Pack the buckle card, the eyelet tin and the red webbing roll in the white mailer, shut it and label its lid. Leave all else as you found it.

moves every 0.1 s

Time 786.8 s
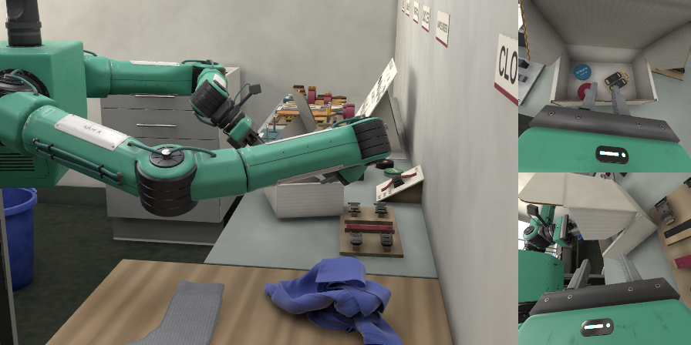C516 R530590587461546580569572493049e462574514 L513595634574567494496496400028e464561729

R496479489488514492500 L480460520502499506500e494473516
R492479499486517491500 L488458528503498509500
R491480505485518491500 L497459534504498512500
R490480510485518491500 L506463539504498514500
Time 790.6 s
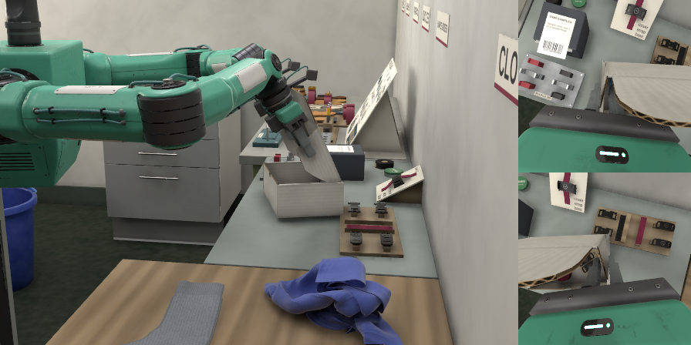C516 R530587607550586509527495404013e465547516 L524588659550586505502505400013e459553740

hold
R499499500500500500497 L499499500500500500497
hold
R499499500500500500497 L499499500500500500497
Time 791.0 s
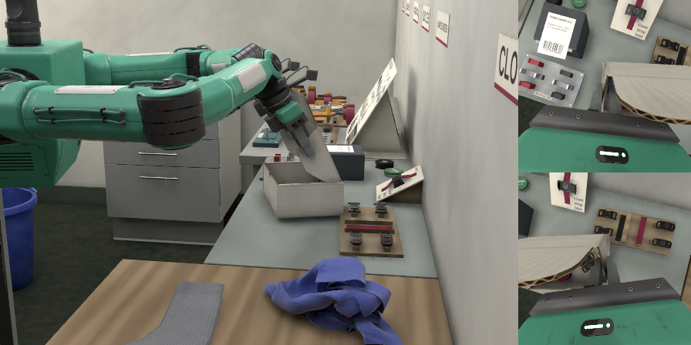C516 R530587607550586509527495404010e465547516 L524588659550586505502505400010e459553740

hold
R499499501500500500497 L499499500500500500497
hold
hold
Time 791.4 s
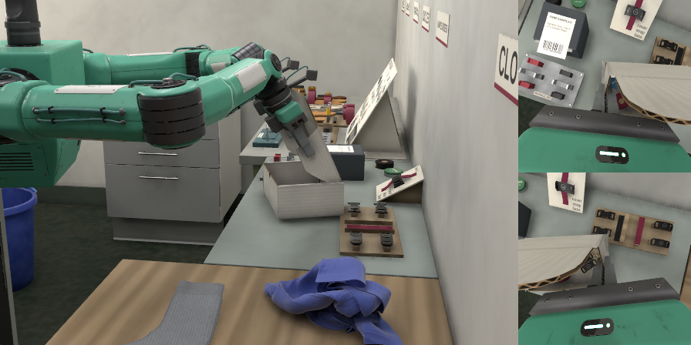C516 R530588607550586508526494404002e465547517 L524587659550586504502504400002e458553741

hold
R497499503503502500500 L499501498500496499500
R496500505505506500507 L499501497499493499507
R495500505505508500500 L499502496499492499500
